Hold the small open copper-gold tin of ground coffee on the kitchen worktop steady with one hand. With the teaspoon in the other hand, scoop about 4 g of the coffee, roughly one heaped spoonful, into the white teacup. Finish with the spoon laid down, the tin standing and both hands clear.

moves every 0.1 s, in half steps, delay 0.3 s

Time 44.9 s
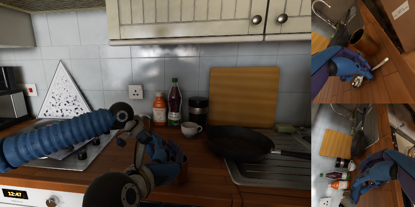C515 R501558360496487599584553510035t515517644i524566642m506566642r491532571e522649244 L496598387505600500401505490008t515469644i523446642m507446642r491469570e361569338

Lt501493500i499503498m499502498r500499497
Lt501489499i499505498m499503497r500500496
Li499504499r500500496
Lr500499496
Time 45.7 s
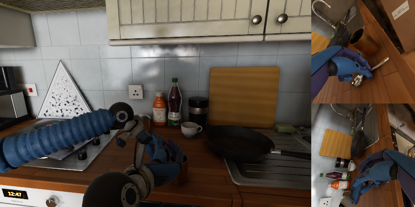C515 R501558360496487599584553510035t515517644i524566642m506566642r491532571e522649244 L496598387505600500401505490003t515465644i524447642m506447642r491468565e360569338

Lr500499497
hold
Lr500499497
hold
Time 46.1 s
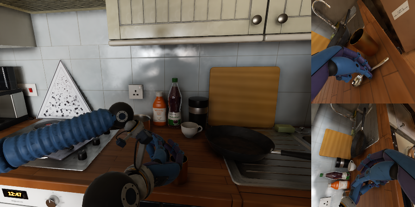C515 R501558360496487599584553510035t515517644i524566642m506566642r491532571e522649244 L496598387505600500401505490003t515465644i524447642m506447642r491466561e360569338

L500496498
R500496500 L500490498
R500496502 L500482498
R498494506 L498468498
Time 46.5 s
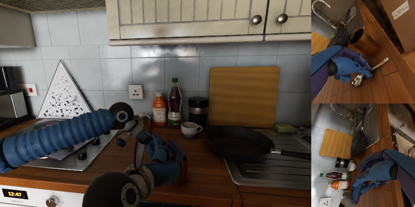C515 R501558360496487599584553510035t515517644i524566642m506566642r491532571e522649244 L496598387505600500401505490003t515465644i524447642m506447642r491465558e360569338

R498492508502500502500 L496456498
R499492512 L496448500500498498500e498476506
R497492514502500502500 L496446502498494496500e492478504
R497492516 L494450506496490490500
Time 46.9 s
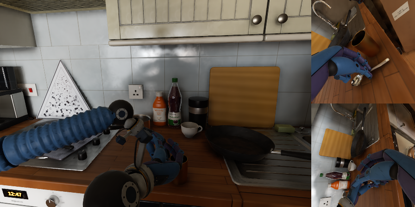C515 R501557361496487599584553510035t515517644i524566642m506566642r491532571e522649245 L495595387505600500401505490003t515465644i524447642m506447642r491465558e360568338

R497492516502502500500 L492458508493486484500
R497490516504502500500 L491464510491482480500
R497492514504500502500e501494512 L491466512489478477500
R497492514 L491470514489476475500
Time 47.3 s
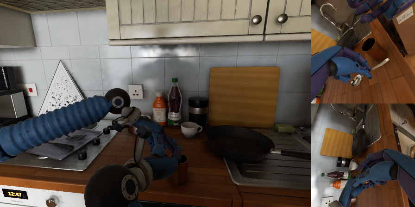C515 R500556364496486599583554511035t515517644i524566642m506566642r491532571e520648247 L495585388509600499401509486003t515465644i524447642m506447642r491465558e359564339

R497490514502500500500 L491472514489476475500
R497490516 L491472514489476475500
R499492516502500502500 L491474512489476475500
R499492516504500502500 L491472512489476475500
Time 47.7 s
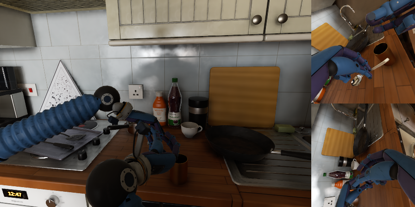C515 R500555368497484599583555511035t515517644i524566642m506566642r491532571e519647250 L493578390526597494407523470003t515465644i524447642m506447642r491465558e353568337

R499492514e501494512 L493472512489476475500
R499492514e503494514 L493472512489476475500
R499492514502500502500e499494514 L493474510489476475500
R499490514e497494512 L493474510489476477500
